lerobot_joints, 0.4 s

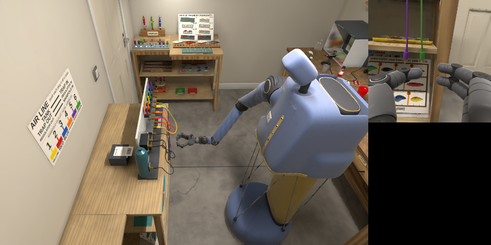R joints 7 44 -63 64 58 8 156, 710 -535 455, 100 -2 -2, -2 -100 0, 29, tips 0 -27 158, 15 25 160, -15 25 160. Torso joints 651. Base. Camera 656 935 2076, -1 -73 -69, -100 1 0
{"j1.pos": 7.1, "j2.pos": 43.7, "j3.pos": -62.7, "j4.pos": 63.8, "j5.pos": 57.9, "j6.pos": 7.6, "j7.pos": 155.8, "grip.pos": 19, "thumb_x.pos": 0.0, "thumb_y.pos": -26.6, "thumb_z.pos": 158.4, "index_x.pos": 15.2, "index_y.pos": 25.4, "index_z.pos": 159.9, "middle_x.pos": -15.2, "middle_y.pos": 25.3, "middle_z.pos": 160.1, "t1.pos": 650.9, "forward.pos": 0.0, "left.pos": 0.0, "turn_left.pos": 0.0}

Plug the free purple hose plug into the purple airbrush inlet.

{"j1.pos": 6.6, "j2.pos": 42.9, "j3.pos": -61.1, "j4.pos": 68.0, "j5.pos": 57.2, "j6.pos": 5.2, "j7.pos": 156.2, "grip.pos": 16, "thumb_x.pos": 0.0, "thumb_y.pos": -24.5, "thumb_z.pos": 158.3, "index_x.pos": 15.2, "index_y.pos": 23.4, "index_z.pos": 160.0, "middle_x.pos": -15.2, "middle_y.pos": 23.3, "middle_z.pos": 160.2, "t1.pos": 650.8, "forward.pos": -0.1, "left.pos": 0.0, "turn_left.pos": 0.0}
